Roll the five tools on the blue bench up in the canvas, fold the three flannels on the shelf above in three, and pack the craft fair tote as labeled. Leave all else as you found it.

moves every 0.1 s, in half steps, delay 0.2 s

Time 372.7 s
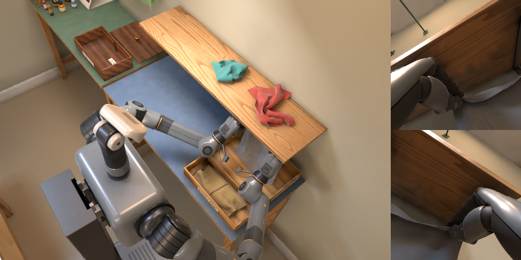C555 R602788429568509572510401503000t515539623i524548624m506548625r487547621e550785311 L574788465586509550495599491000t513463624i524451625m506449625r487453621e451787466

R525522519490500510500 L525520519491500512500
R525522519490500513500 L525522519492500513500
R525522519490500513500 L525522519491502514500
R525522519488500511500 L525522519491502514500
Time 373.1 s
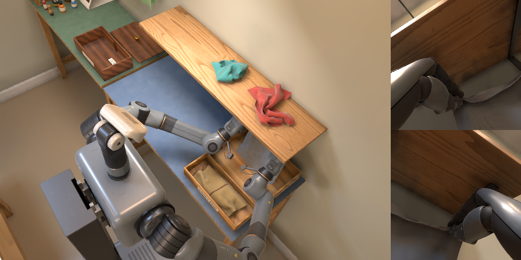C555 R608791434567518572516402509000t515540623i524548624m506548625r487547621e552784315 L580791469585518549488598486000t513463624i524451625m506449625r487453621e454786465

R525522519488500511500 L525524519491500514500
R525522519488500511500 L525524519491500514500
R525524519488500511500 L525522519491500514500
R522522519490500513500 L523520517492500513500
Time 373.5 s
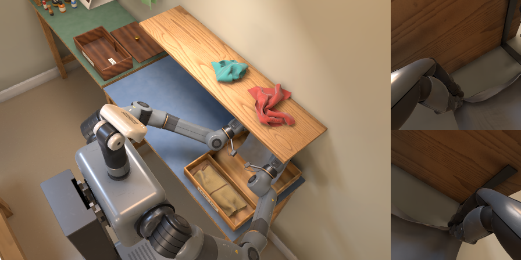C555 R614797438565529570525405517000t515540623i524548624m506548625r487547621e553783319 L586797473583529547478595480000t513463624i524450625m506449625r487453621e457786464

R518520514490500513500 L518520514492500513500
R509518506487500512500 L508518507491500514500
R498516497487500512500 L496516498491500514500
R486518488487500512500 L487518490491500514500e484504505
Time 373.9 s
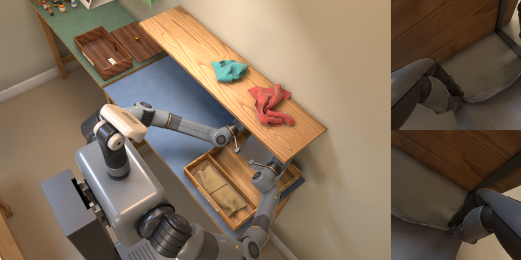C555 R618802442562540567533409524000t515540623i524548624m506548626r487547621e553783323 L590802477580541544468591474000t513463624i524450625m506449625r487453621e460785463

R479518486488500514500 L481518485489500516500
R478520484486500515500 L478518484490500517500
R480520483486500515500 L477520483490500517500
R478520481485502514500 L477520483489500516500
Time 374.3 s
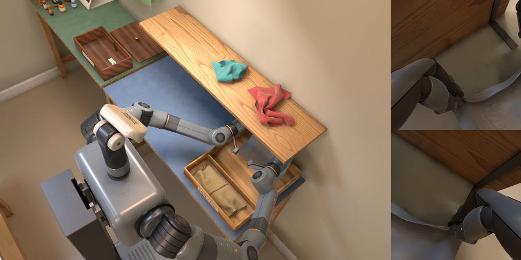C555 R615807440556554562543416534000t515540623i524549624m506549626r487547621e551786318 L588807475574554540457584466000t513463624i524450625m506449625r487453621e455787464

R478518481487502512500 L477520483488500517500
R478520481486500515500e500494477 L477520483489500518500
R478522484486500515500e507486480 L478520481490500517500
R478520484485500514500 L480520483489500516500
